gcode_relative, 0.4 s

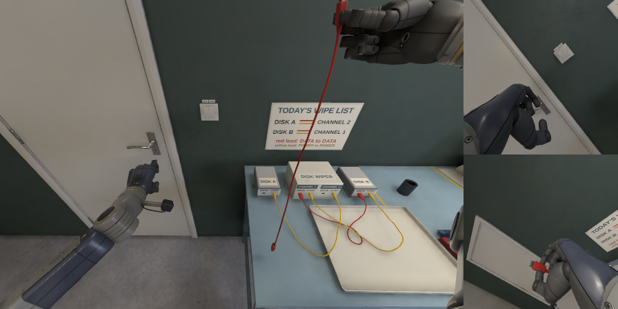R 444 -150 690, 18 98 2, 98 -18 -1, 5, tips 18 32 106, 18 60 108, 7 45 62, -10 44 56, -22 42 51. L 561 269 243, 67 6 -74, -74 -6 -67, 15, tips 17 -25 106, 17 -69 107, 6 -43 75, -10 -40 66, -21 -39 60. Base. Head 0 37. Camera 119 1 685, 79 0 -61, 0 -100 0

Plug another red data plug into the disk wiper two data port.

T1 G91 G1 X-3.3 Y-19.3 Z-85.5 A-4.6 B0.6 C0.3 S0.0
T1 M100 (thumb) 0.2 0.0 1.0
T1 M100 (index) 0.5 -1.0 -0.9
T2 G91 G1 X0.2 Y0.4 Z-0.2 A0.0 B0.0 C0.0 S15.6
